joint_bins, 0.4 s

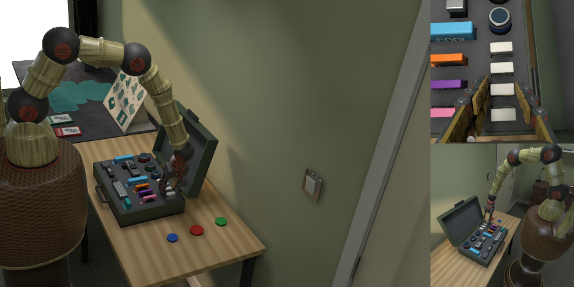R joints 15 30 61 67 48 36 -141, 561 -18 101, 5 44 -90, 99 -11 0, 43. Torso joints 440. Base. Camera -273 -1370 1209, 54 69 -48, 82 -57 10

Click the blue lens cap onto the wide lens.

128 130 124 132 129 127 126 89 128 128 128 128
